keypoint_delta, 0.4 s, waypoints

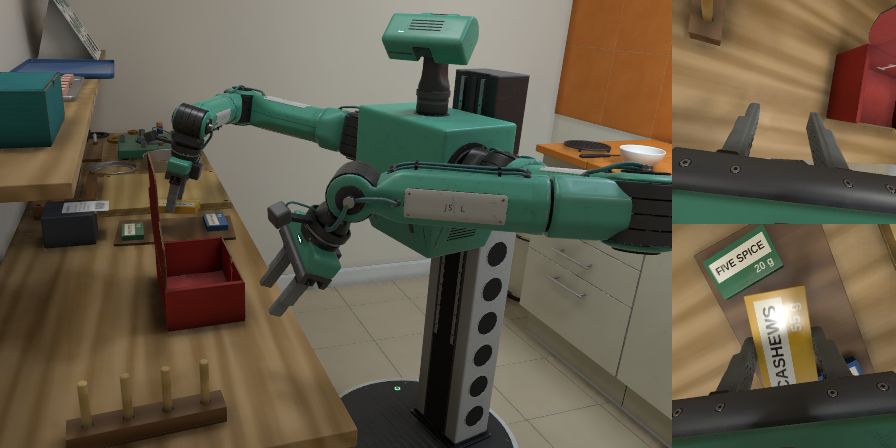R -376 462 1366, -25 97 -1, 0 1 100, 55. L -78 407 798, -54 83 13, -33 -35 88, 49. Base. Camera 538, 1 34 94, 100 -4 0

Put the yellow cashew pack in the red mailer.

R555468364511500498493499488 L500501499 B500500500
